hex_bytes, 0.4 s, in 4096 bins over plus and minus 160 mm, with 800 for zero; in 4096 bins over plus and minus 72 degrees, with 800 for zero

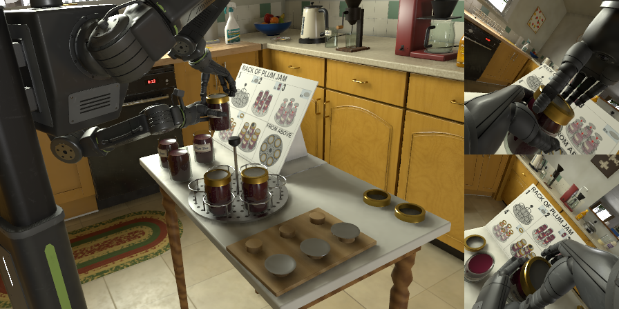R -65 295 1143, 1 100 -1, 75 0 66, 81, tips 13 -8 104, 18 86 105, 4 86 105, -10 84 103, -23 83 88. L -52 338 1141, 98 18 11, 11 0 -99, 57, tips 12 -2 105, 17 -72 106, 3 -73 106, -11 -75 103, -23 -75 91. Base. Camera 532, -3 39 92, 100 7 0

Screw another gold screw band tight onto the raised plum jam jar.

7EA7CE7FB8018023730007FC8127FD7F480080280080080080080080080080080080682380566280184B7A2800800800800800800800800800800800800800800800800800800
